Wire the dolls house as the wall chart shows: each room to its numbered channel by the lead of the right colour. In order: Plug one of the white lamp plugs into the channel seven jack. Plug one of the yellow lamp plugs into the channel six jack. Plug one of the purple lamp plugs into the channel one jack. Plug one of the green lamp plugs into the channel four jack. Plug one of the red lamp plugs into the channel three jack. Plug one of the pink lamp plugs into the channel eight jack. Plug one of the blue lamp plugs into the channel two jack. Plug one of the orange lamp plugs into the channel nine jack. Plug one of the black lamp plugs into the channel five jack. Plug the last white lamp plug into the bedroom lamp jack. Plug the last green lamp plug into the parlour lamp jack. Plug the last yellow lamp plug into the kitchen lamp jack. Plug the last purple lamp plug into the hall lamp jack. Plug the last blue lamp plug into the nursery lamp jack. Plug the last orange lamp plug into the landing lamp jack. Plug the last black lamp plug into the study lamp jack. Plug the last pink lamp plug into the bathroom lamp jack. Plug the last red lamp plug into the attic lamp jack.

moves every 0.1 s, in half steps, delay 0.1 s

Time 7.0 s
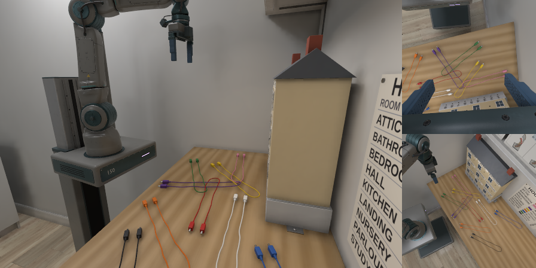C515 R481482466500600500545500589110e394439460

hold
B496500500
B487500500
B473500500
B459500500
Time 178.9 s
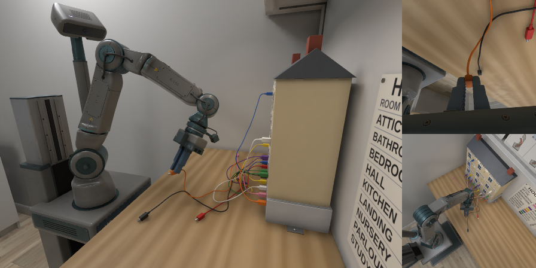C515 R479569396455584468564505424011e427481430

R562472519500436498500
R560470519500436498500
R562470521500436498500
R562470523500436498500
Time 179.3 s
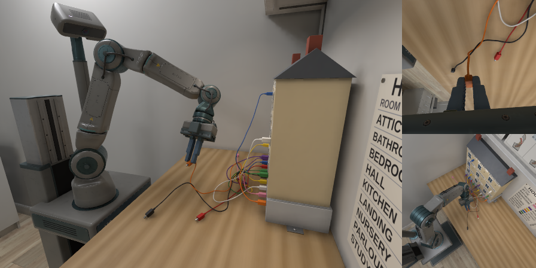C515 R491563400475584451591504460011e425480432

R562470523500436498500
R562470523500436498500
R562470525500436498500
R563472527502436498500
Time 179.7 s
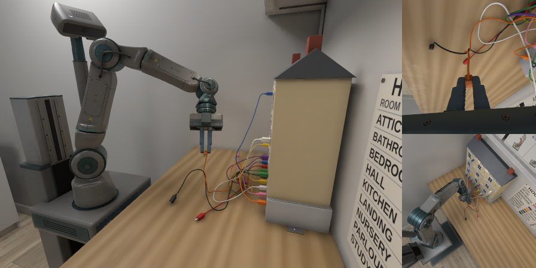C515 R504556404500584445600503504011e421479432

R563470527502436496500
R561468527502436496500
R561470529502436498500
R561472531502436498500
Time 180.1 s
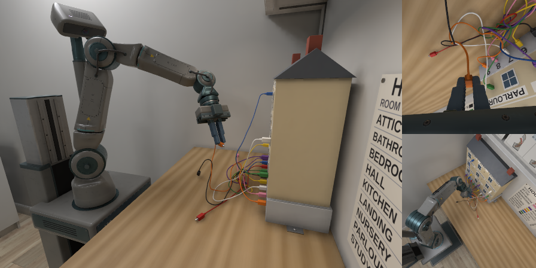C515 R517550410525584451588502548011e418478430

R561470531502436498500
R559470531502436498500
R561472529502438498500
R574476518500448498500
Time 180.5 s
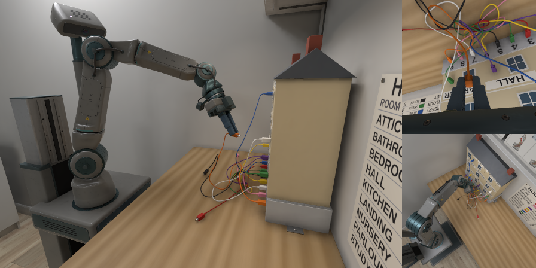C515 R529544416544584468558501582011e417477428

R585482505500462498500
R578492491500478500500
R557498487502490500500
R529498491
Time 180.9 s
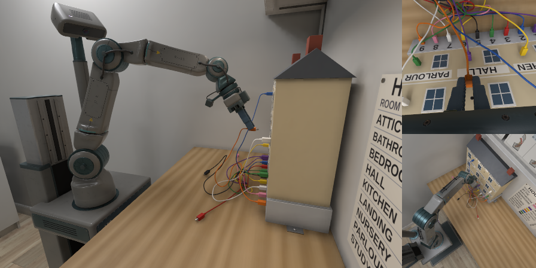C515 R545540418552584482532500595011e427480427

hold
hold
hold
R500500498
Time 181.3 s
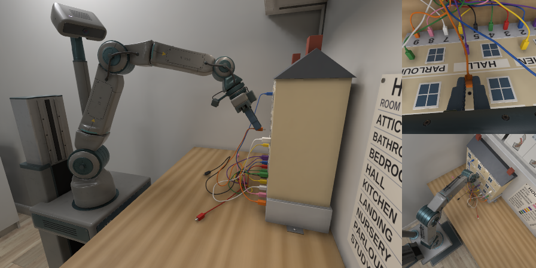C515 R548540417552584483531500595011e430482427

R502500498
R509494493
R517490490
R519494490
R518500494
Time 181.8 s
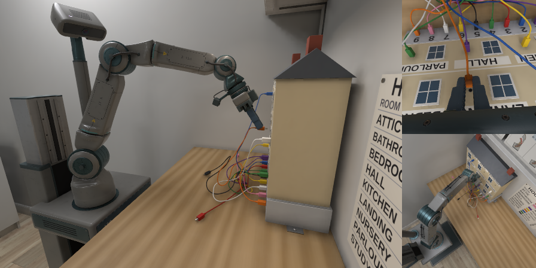C515 R550539416552584483531500595011e432482427

R518500494
R520500494
R523500490
R527502490
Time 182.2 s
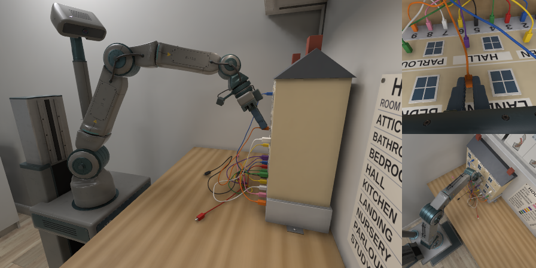C515 R553539415551584483531500595011e436484427

hold
hold
R506500497
R498500500
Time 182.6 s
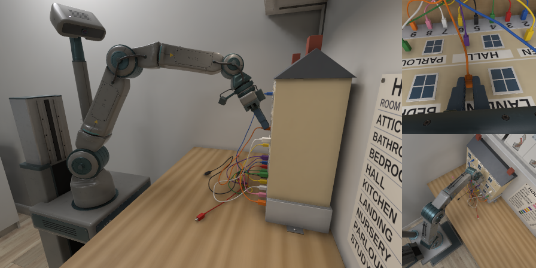C515 R555539415551585483531500595011e438485427

R496500500
hold
R496500498
hold
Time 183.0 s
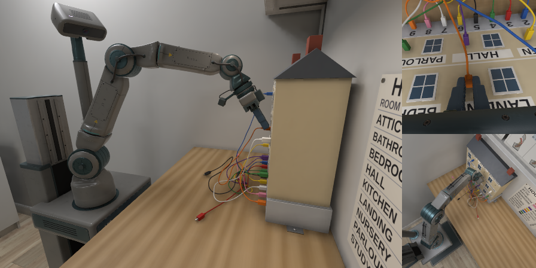C515 R554539415552583483531500595011e436484427

R496500498500500500512
hold
hold
hold
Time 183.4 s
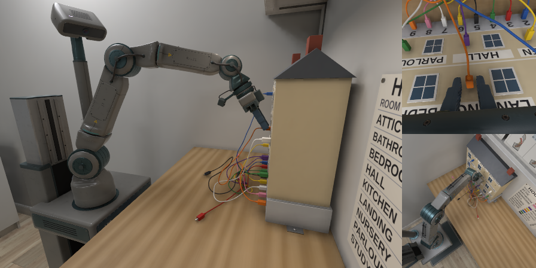C515 R554539414553583483531499595023e435484426

R498498502
R486482505
R469468511
R433472520
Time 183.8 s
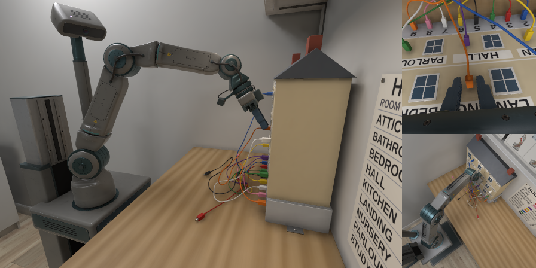C515 R553538415553583483531500595023e434483427

R404488530500498500500
R391502540500488502500
R397510539500476504500
R430516530500458504500
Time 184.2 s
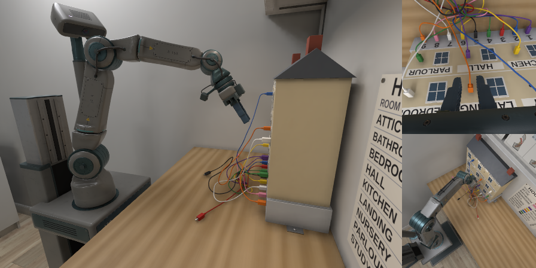C515 R536535421553583485528500596023e418477426

R460516522500446504500
R477516518501440506500
R480516520501438506500
R477514518501438506500
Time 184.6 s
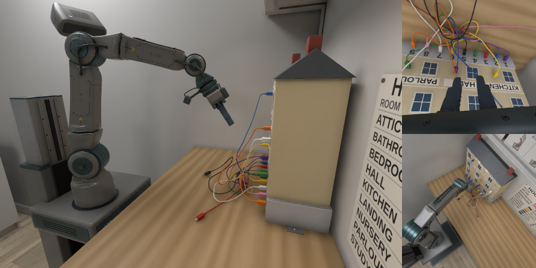C515 R525538426553585503494500600023e407475424

R477514516500438504500
R477514516500438504500
R475516516500436504500
R473516516498436504500
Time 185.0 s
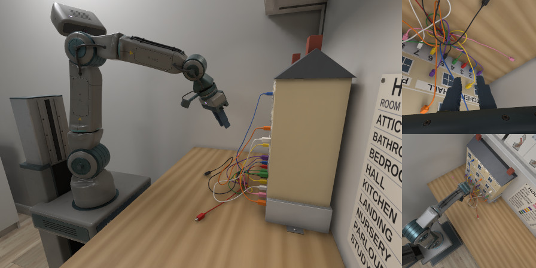C515 R521541430544587524452499588023e409476423

R473514516498438504500
R473514514496438504500
R473514512496438504500
R473516512496438502500
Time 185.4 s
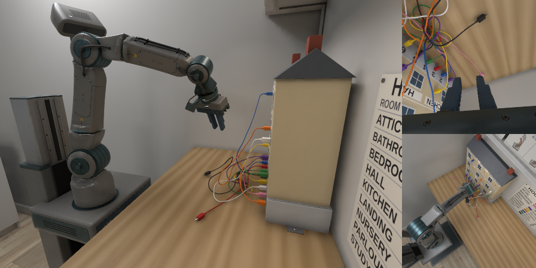C515 R515544433527588539419499559023e414476422

R473514512498438502500
R473516510496438502500
R473514508496438502500
R473516508496438500500e531510505
